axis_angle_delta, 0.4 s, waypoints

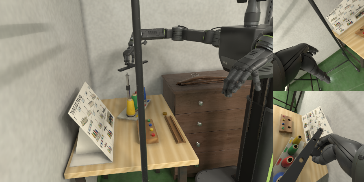R 598 -398 315, 0 0 -100, 73 68 0, 23, tips 13 21 104, 20 57 105, 5 56 105, -9 36 47, -18 35 43. L 370 421 397, 0 0 -100, -100 0 0, 81, tips 13 10 103, 18 -89 104, 3 -90 105, -11 -90 102, -24 -88 86. Base. Camera 725 894 605, -11 -93 -35, -99 14 -6

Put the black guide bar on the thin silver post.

right position: 0.8 3.6 -2.0; rotation: 0.00 -0.01 1.00 16.5; gripper: 0.9; thumb: 0.1 1.4 -0.4; index: -0.1 -0.6 -0.2; middle: 0.0 -0.8 -0.3; ring: 0.0 0.0 0.0; little: 0.0 0.0 0.0
left position: 0.0 0.0 0.0
base: 0.0 0.0 0.0
